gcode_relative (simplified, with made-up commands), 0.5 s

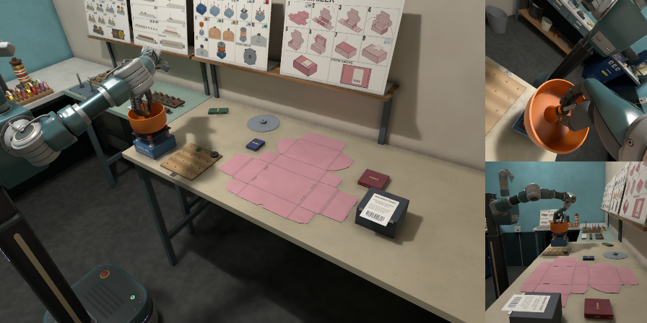R 516 -46 188, 1 0 -100, -100 -1 -1, 18, tips 14 30 124, 24 62 126, 6 63 125, -9 40 63, -21 39 57. Base. Camera -201 -1170 834, 60 53 -60, 61 -79 -9

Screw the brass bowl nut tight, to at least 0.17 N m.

G91 G1 X0.0 Y1.0 Z0.7 A0.4 B0.3 C-60.8 S2.8
M100 (thumb) 0.4 1.0 -0.2
M100 (index) 0.1 -1.1 0.0
M100 (middle) 0.2 -1.8 -0.5
M100 (ring) -0.5 0.4 -4.1
M100 (little) 0.3 0.8 -3.7
